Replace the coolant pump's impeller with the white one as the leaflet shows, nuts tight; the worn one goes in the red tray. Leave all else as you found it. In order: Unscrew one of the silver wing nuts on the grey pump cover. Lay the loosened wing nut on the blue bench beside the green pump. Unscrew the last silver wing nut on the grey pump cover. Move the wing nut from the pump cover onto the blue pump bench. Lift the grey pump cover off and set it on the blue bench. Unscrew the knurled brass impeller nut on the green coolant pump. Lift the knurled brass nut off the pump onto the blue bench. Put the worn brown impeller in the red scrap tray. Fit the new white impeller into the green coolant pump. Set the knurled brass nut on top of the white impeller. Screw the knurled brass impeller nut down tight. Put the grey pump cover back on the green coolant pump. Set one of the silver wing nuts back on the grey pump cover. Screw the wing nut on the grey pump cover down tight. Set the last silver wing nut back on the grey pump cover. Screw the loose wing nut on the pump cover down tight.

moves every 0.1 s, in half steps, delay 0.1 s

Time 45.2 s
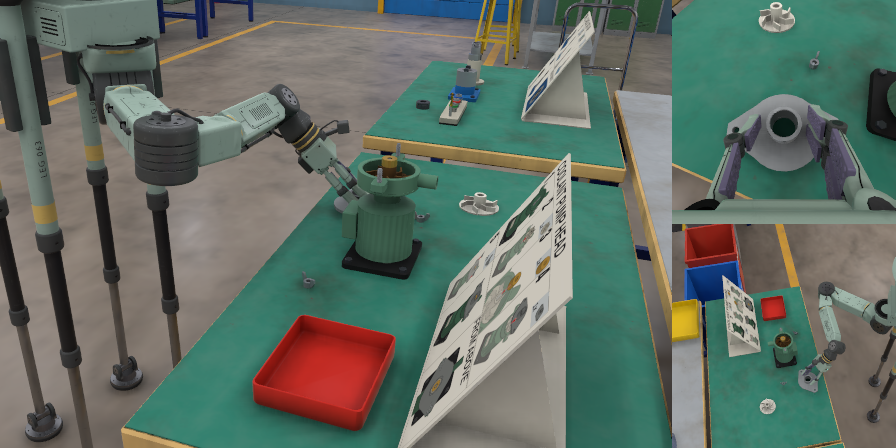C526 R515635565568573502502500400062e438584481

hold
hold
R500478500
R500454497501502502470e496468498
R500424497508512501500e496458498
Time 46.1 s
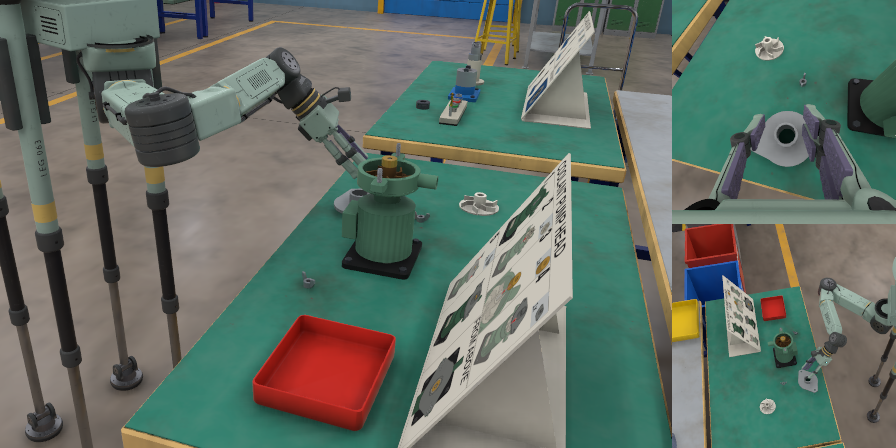C526 R515615564568573499484514402044e437576482

R510400465553574495500
R513404453555576494500
R517412442553574495500
R519430429553572498500
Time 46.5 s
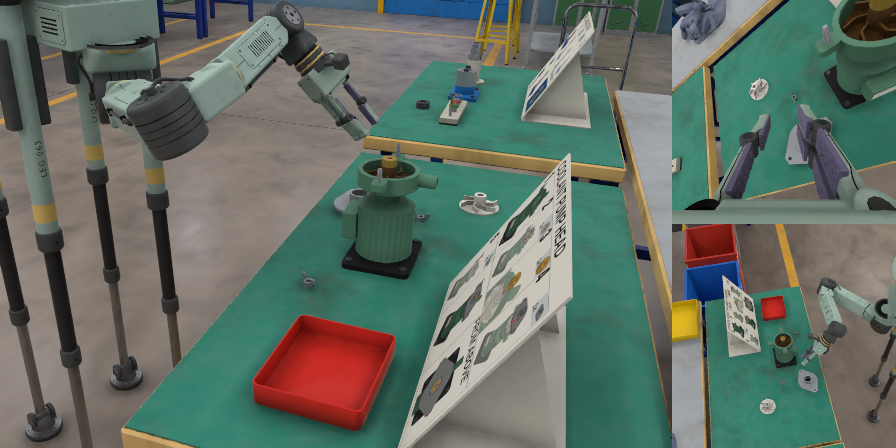C526 R516593557568573492440548436034e439573483

R522442420551572502500
R519462422546566514500e483464498
R516478429543558527500e478440502
R513488434539554535500e486438509
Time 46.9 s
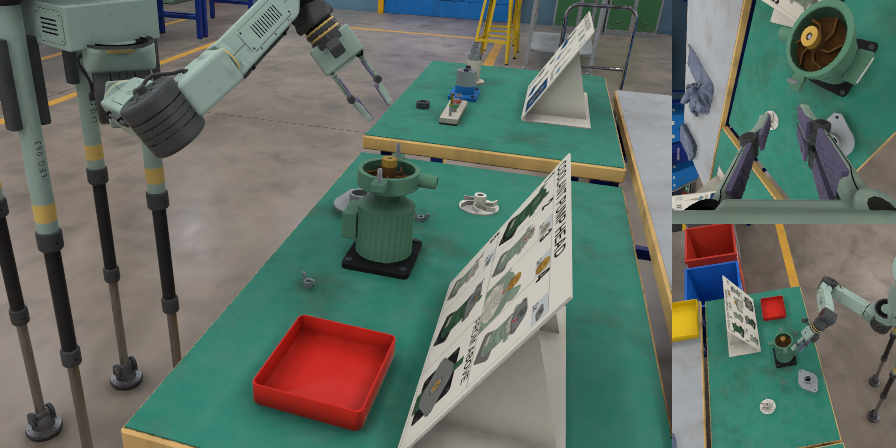C526 R520581541559579487420559493034e436570482

R513498440535550539500e497444515
R513506440529550541500e507448520
R511510441523550540500
R511520439520552543500e531470528
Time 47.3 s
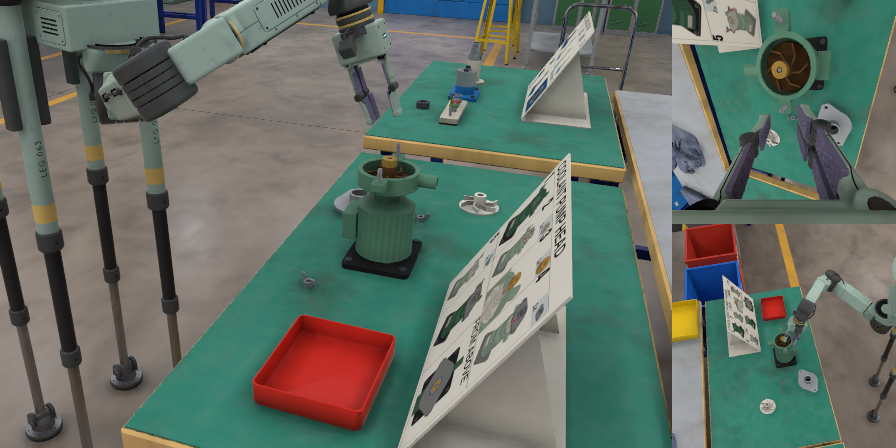C526 R523580528531595493413531539034e436558485

R513530437515548540500e531474528
R512540446510534528500e523492518
R511548463504518515500e514514504
R505548481499506506500
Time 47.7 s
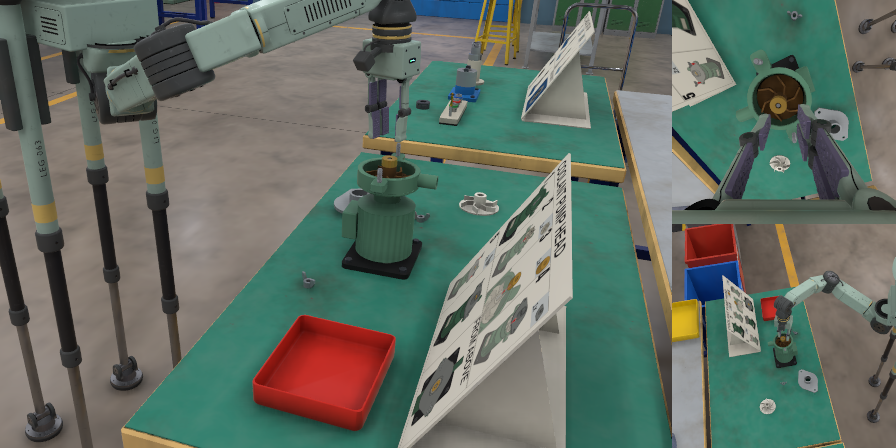C526 R525586515503600500427502568034e442554490

R501540494
R498528501
R500518500500500500483
R500508500
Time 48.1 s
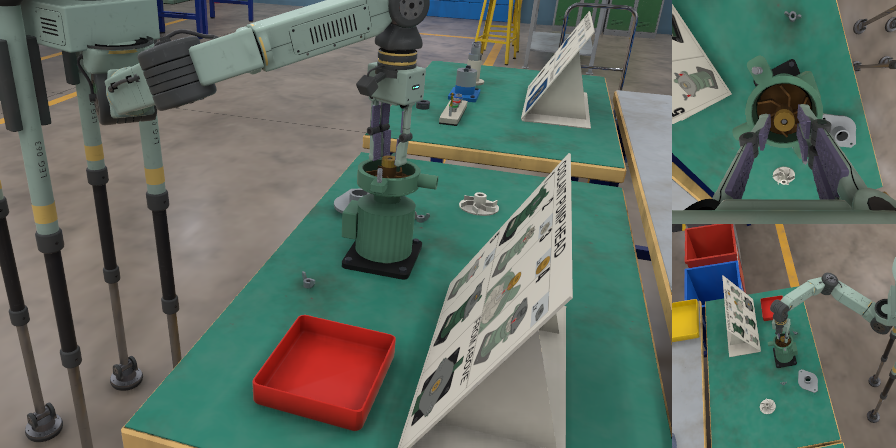C526 R526595513500600500429500570034e442558489

hold
R500500500
hold
hold
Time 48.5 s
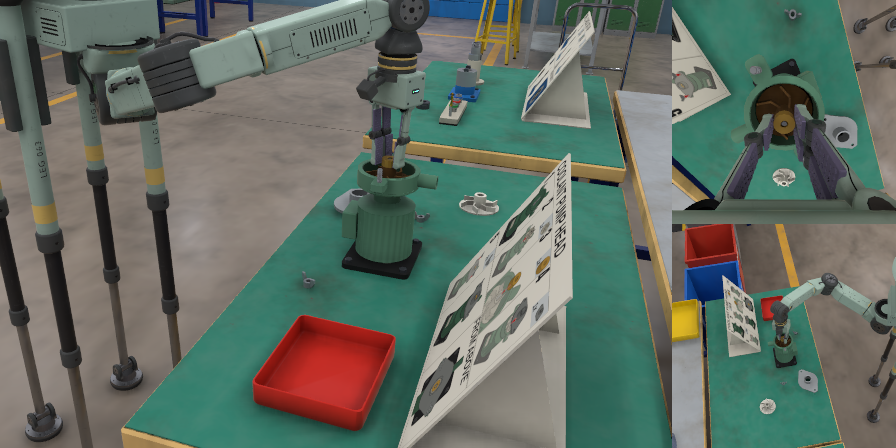C526 R526596513500600500429500570026e442558489

hold
hold
hold
R500500500500498500490
hold
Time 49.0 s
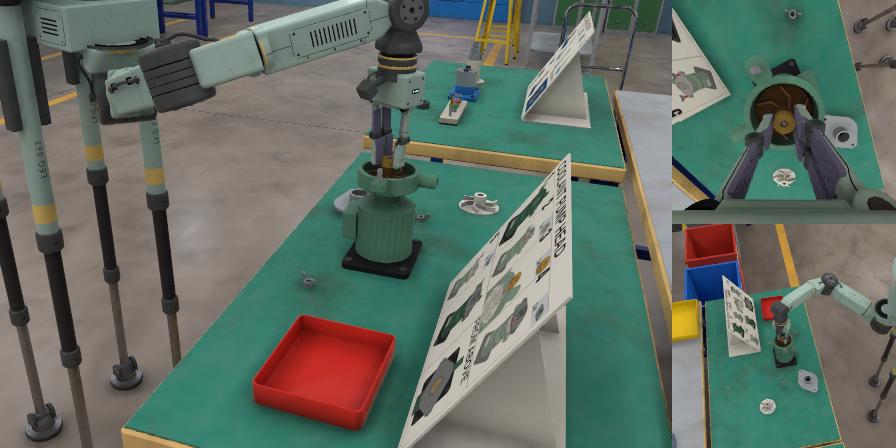C526 R526596513500600500429500570025e442558489

hold
hold
hold
R500500500500488500500
R500500500500472500500
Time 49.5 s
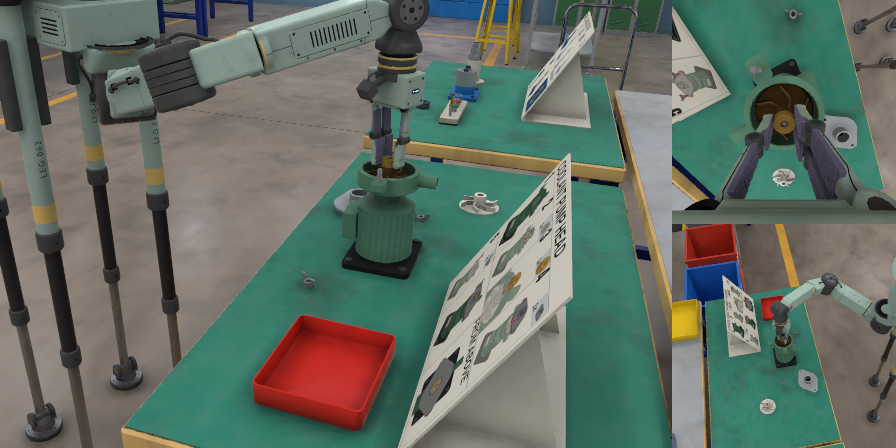C526 R526596513500600500428500570025e442558489

R500500500500438500500
R500500500502408499500e496494498
R500500500502394499500
R500500500500390500500
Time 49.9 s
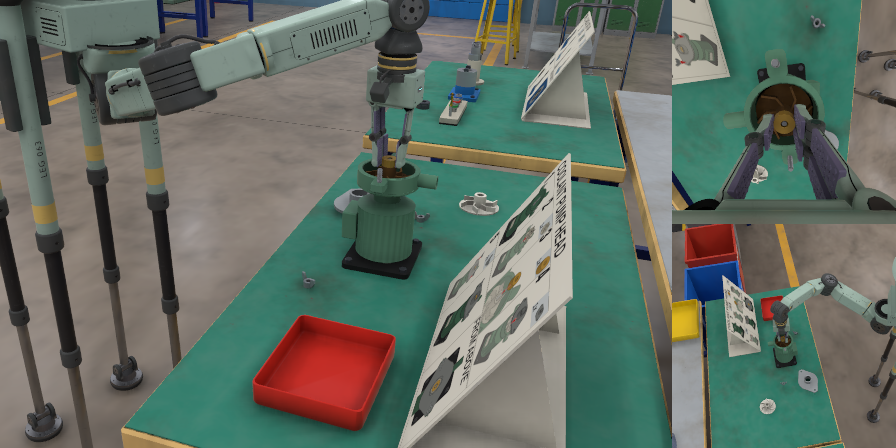C526 R526596513500600500406500535025e442558489

R500500500500390500500
R500500500500388500500e496494501
R500500500500390500500
R502500499500388500500
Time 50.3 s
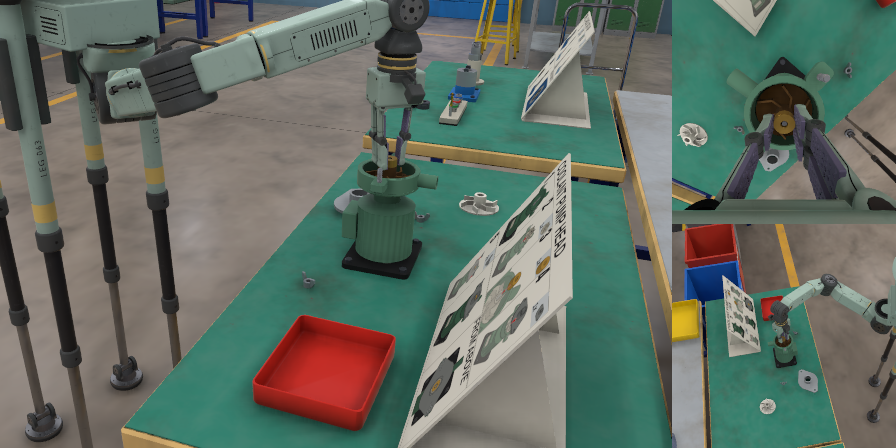C526 R526596513500600500410500457025e442559489

R502500499500388500500e497498500
R502500499502388499500e496488501
R502500499502390499500
R502500499502388499500
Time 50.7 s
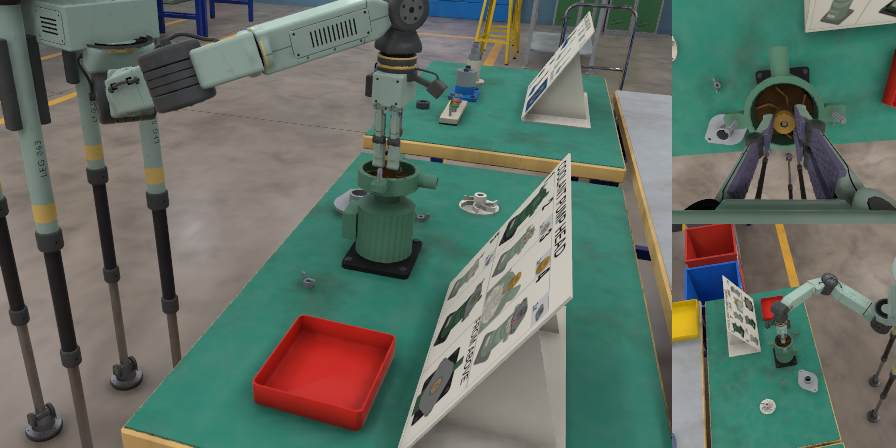C526 R526596513499600500470500405025e442558489

R502500499502386499500e497498500
R502500499502390499500
R502500499502390499500
R503500500500390500500e502506499
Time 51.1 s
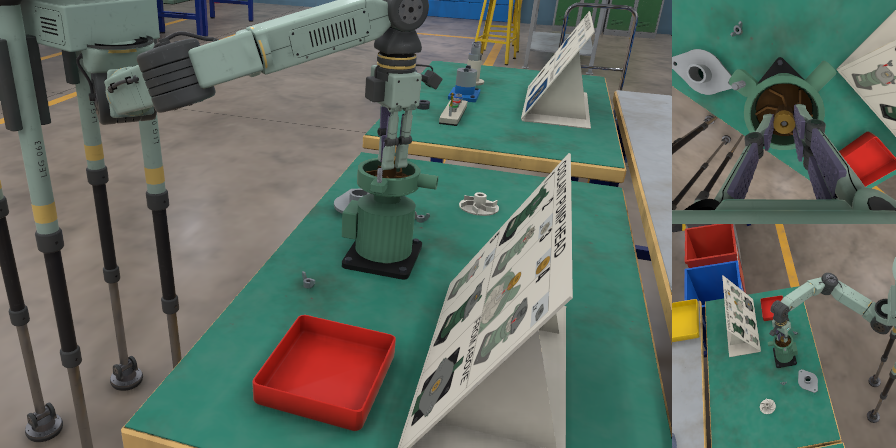C526 R525595513500600500549500413025e442558489

R503500500500388500500e497488503
R503500500502388499500
R503500500502388499500
R501500502500388500500e500500500
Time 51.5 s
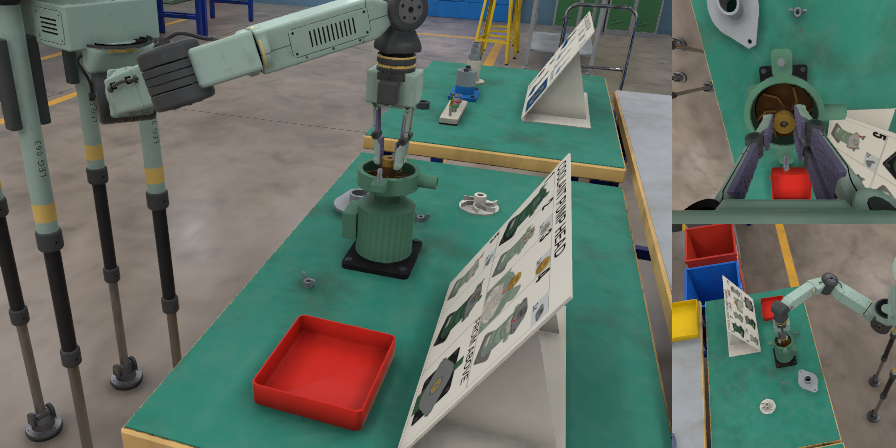C526 R525595513500600500597500474025e442558489

R501500502500390500500e497488503
R501500502500390500500
R501500502500390500500
R501500502500388500500e498496501
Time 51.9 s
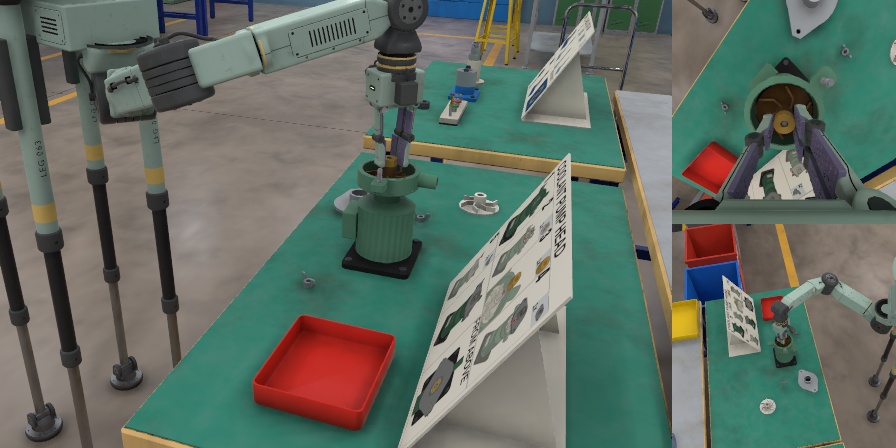C526 R526595513500600500585500552025e442558489

R501500502500388500500
R500500500500396500500
R500500500500432500500
R500500500500472500500
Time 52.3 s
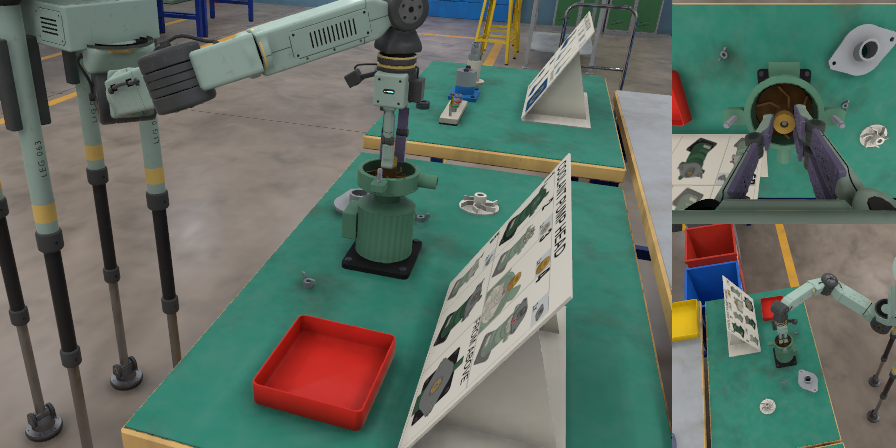C526 R526595513500600500523500597025e442559489

hold
hold
R498500501500514500510
R500500503500530500500e497488503
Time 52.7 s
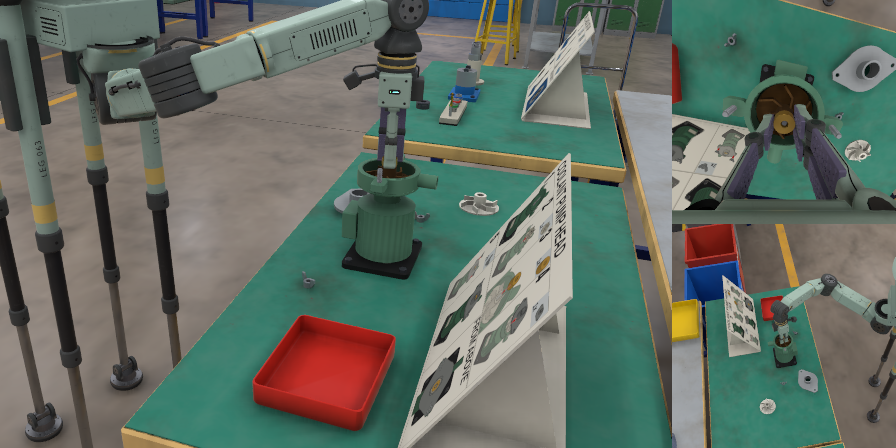C526 R526595513500600500511500599025e443560489

R501498502500562500500
R500498500500592500500
R499500498500608500500
R500500500500612500500
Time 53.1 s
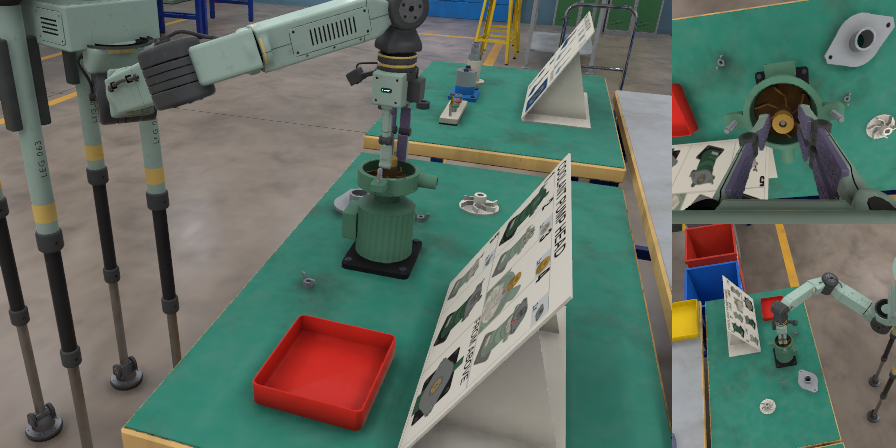C526 R526595513500600500551500586035e442557489

R500500500500610500500
R500500500502610499500
R500500500502610499500
R500500500500610500500
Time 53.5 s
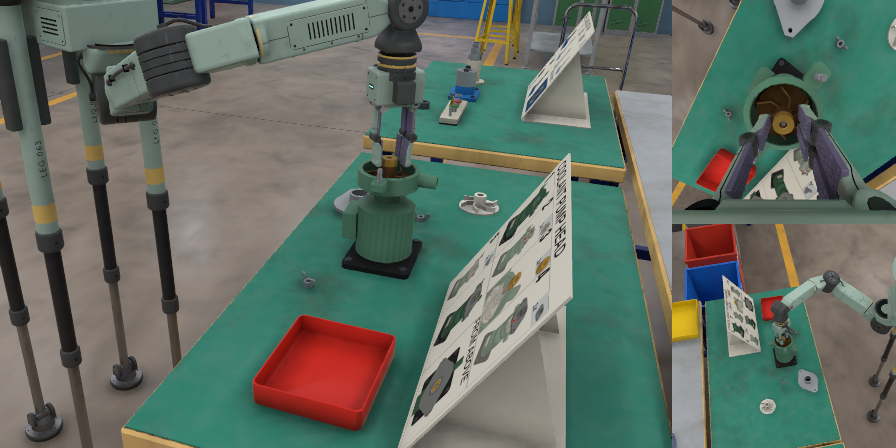C526 R526595513500600500597500522035e440553490

R500500500500612500500
R500500500500610500500e497490503
R500500500500610500500
R500500500500612500500e498496501
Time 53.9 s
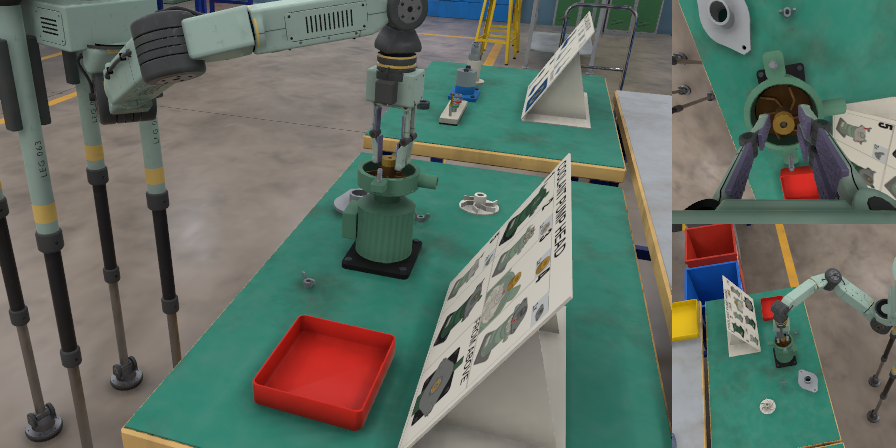C526 R526595513500600500584500445035e439549491

R500498500500612500500e500506497
R500500500500612500500
R500500500500612500500e500500500
R498500501500610500500e499504498
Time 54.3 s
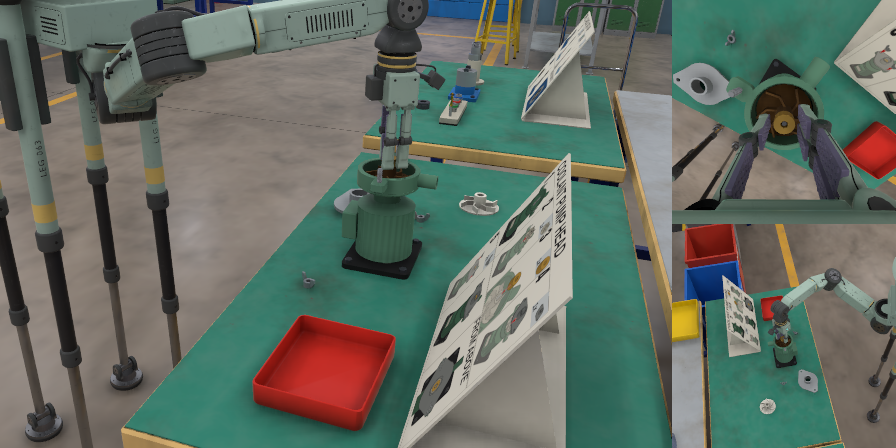C526 R526595513500600500517500402035e439548491

R500500500500610500500e500502500
R500500500500610500500e502506499
R500500500500614500500
R500500500500612500500e500500500
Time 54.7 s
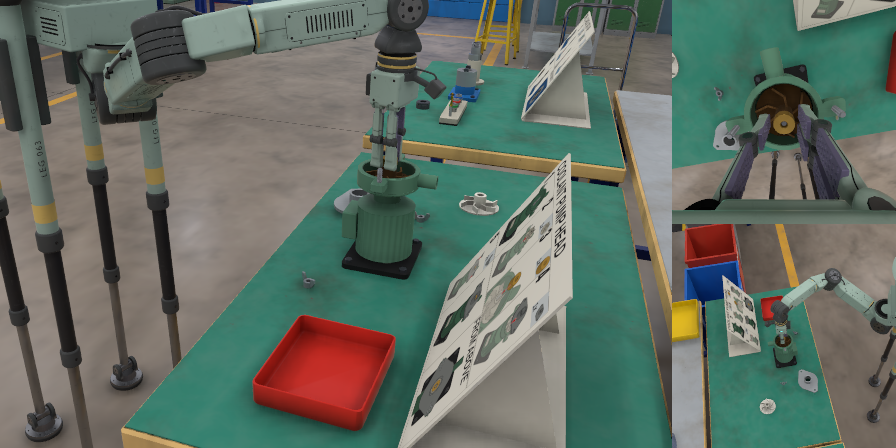C526 R526595513500600500441500419035e439549491

R500500500500608500500e500504497
R500500500500610500500
R500500500500612500500e502502499
R500498500500610500482
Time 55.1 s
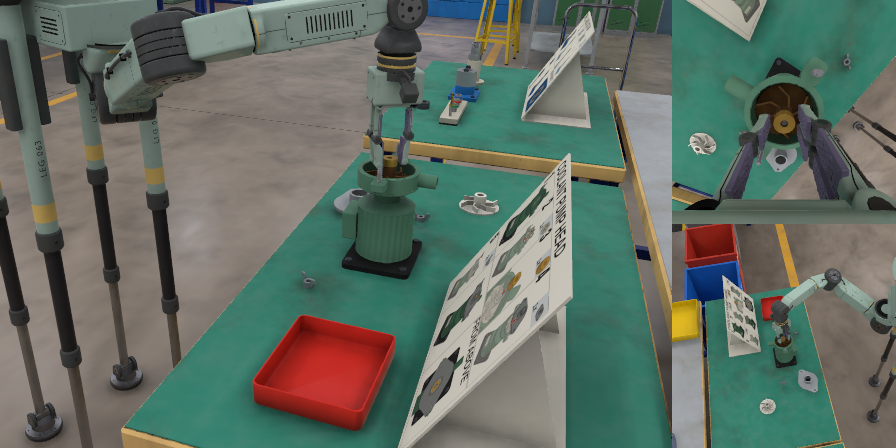C526 R526595513500600500401500488035e439548491

R500502500500612500500e498492504
R500500500500600500500
hold
R499498498500496500500
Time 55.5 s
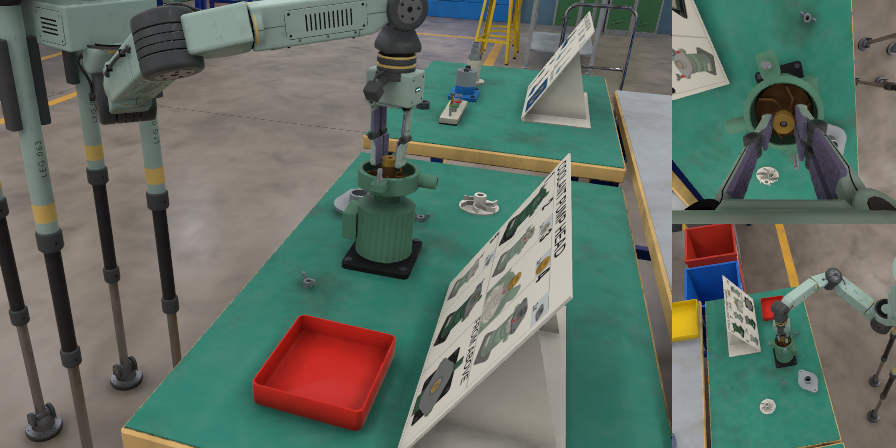C526 R526595513500600500421500562026e439547492

R499498498500442500500
R500498500500408500500
R500498500500394500500
R500498500500390500500
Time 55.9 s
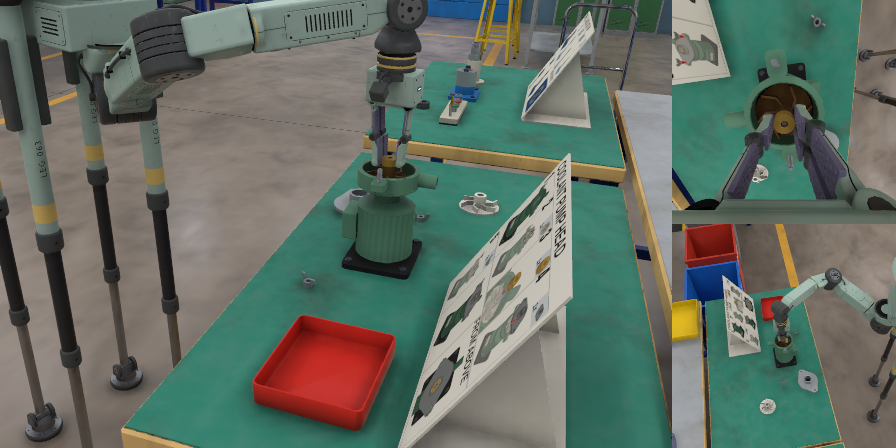C526 R526595513500600500406500535025e439549491

R500498500500388500500
R500498500500388500490
R500498500500390500500
R500498500500390500500
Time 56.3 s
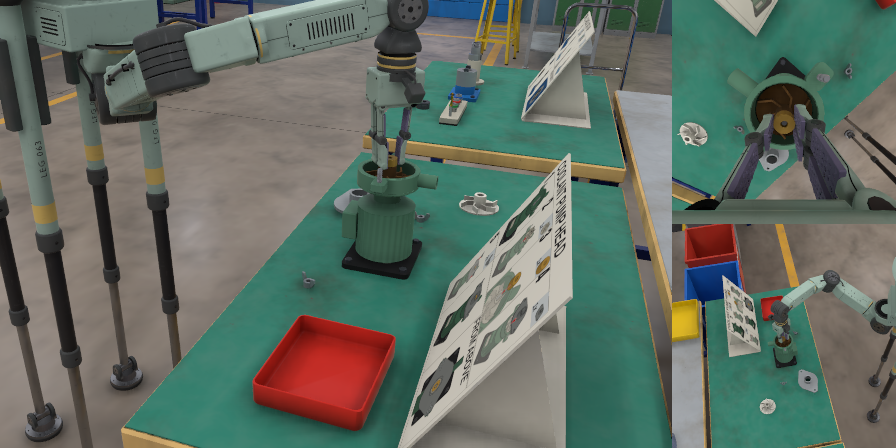C526 R526595513500600500410500456025e440553490

R500498500500390500500
R500498500500388500500
R500498500500390500500
R500498500500390500500e503502500
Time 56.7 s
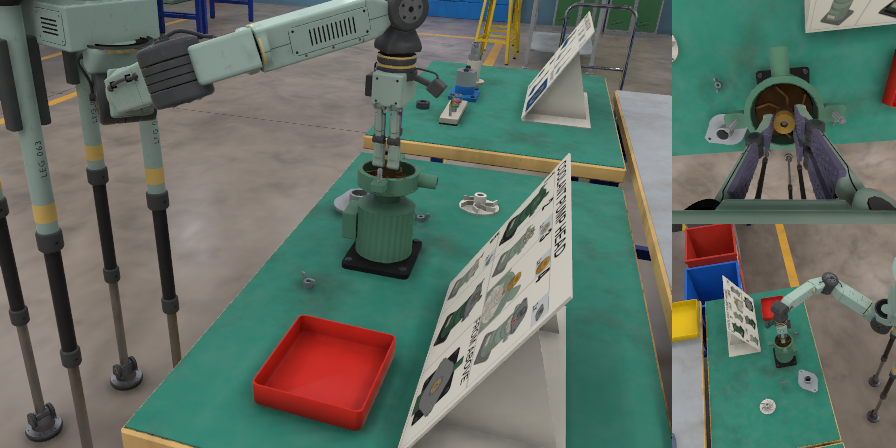C526 R526595513500600500470500405025e442557489

R500498500500390500500
R500498500500388500500
R501498502502388499500e502504499
R501498502502390499500e496488501
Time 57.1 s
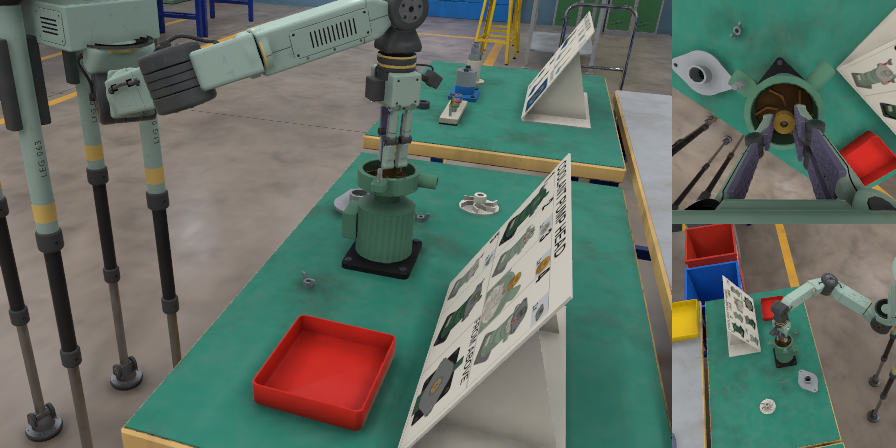C526 R525595513500600500548500412025e442559489

R501498502500390500500
R501498502500388500500
R501498502500388500500e501500502
R501498502502390499500e497488503
